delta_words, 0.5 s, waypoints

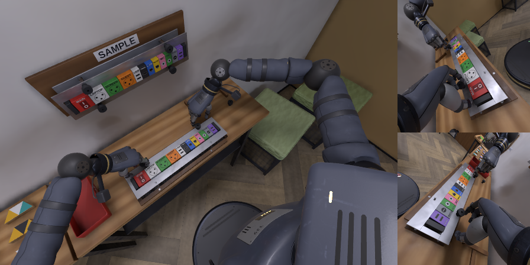R -2 650 418, 0 100 0, -78 0 -62, 30, tips 15 18 124, 13 83 126, 6 43 74, -10 40 66, -21 39 60. L -231 645 203, 0 100 0, -79 0 -62, 30, tips 15 -18 124, 15 -83 126, 6 -43 74, -10 -40 66, -21 -39 59. Base. Camera 711, -1 88 48, 100 2 0

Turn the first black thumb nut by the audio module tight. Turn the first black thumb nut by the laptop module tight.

R right 26 up 4 away 1 cw 1 close 5t500500500i503490499m500500500r500500500l501500499 L left 25 down 2 near 2 cw 1 close 5t500500500i500511499m500500499r500500500l500500500 B500500500
